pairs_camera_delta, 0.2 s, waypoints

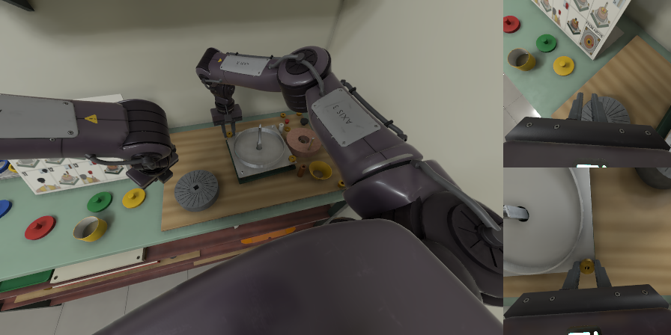R -96 -146 717, 0 58 82, -95 25 -18, 26. L -281 22 502, -41 26 87, 57 -67 47, 15. Base. Head -25 54. Camera 1439, 0 -58 -82

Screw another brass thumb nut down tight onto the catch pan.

R: position x=-1 y=+0 z=+1 rotation rx=-0.1 ry=+12.6 rz=+17.8 grip=+12 | L: position x=+0 y=+0 z=+0 | base forward=+0 left=+0 turn_left=+0.0
